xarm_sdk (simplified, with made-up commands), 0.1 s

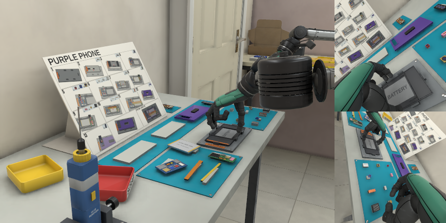R 482 -321 951, 0 0 -100, 70 72 0, 5, tips 18 32 107, 18 62 108, 6 43 74, -10 40 66, -21 39 60. L 539 -16 886, 1 0 -100, -100 -3 -1, 66, tips 15 -6 124, 23 -87 125, 7 -87 125, -10 -41 66, -22 -40 59. Base. Camera 216 945 1263, 46 -83 -31, -87 -49 1
right.set_servo_cartesian([482.1, -320.9, 951.1, 179.9, -0.2, 135.9])
right.set_gripper_position(48)
right.move_thumb(17.6, 32.1, 106.5)
right.move_index(18.2, 61.8, 107.6)
right.move_middle(6.1, 43.3, 74.3)
right.move_ring(-9.9, 40.2, 66.2)
right.move_little(-21.3, 39.1, 59.8)
left.set_servo_cartesian([539.4, -15.8, 885.5, -179.6, -0.1, -88.5])
left.set_gripper_position(585)
left.move_thumb(15.2, -6.2, 124.3)
left.move_index(23.4, -87.3, 125.5)
left.move_middle(6.6, -87.4, 125.3)
left.move_ring(-10.1, -40.5, 65.7)
left.move_little(-21.9, -39.9, 59.1)
base.move(0.0, 0.0, 0.0)

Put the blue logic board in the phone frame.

right.set_servo_cartesian([482.1, -320.8, 950.9, 179.9, -0.2, 135.9])
right.set_gripper_position(45)
right.move_thumb(17.6, 32.3, 105.7)
right.move_index(18.1, 61.2, 107.7)
right.move_middle(6.1, 43.3, 74.2)
right.move_ring(-10.0, 40.3, 66.9)
right.move_little(-20.5, 39.1, 59.3)
left.set_servo_cartesian([539.6, -15.8, 896.1, -179.6, -0.1, -88.6])
left.set_gripper_position(592)
left.move_thumb(15.2, -5.9, 124.3)
left.move_index(23.5, -86.9, 125.4)
left.move_middle(6.6, -86.8, 125.2)
left.move_ring(-10.1, -40.5, 65.8)
left.move_little(-20.9, -38.9, 59.8)
base.move(0.1, 0.1, 0.0)
